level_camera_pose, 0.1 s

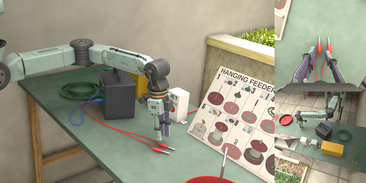R 121 628 1054, 14 99 -8, -53 0 -85, 30. Base. Camera 1465, 2 40 92, 100 -5 0
R530657513514599492447500415030 B500500500

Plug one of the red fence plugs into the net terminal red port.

R530658514514599492447500415033
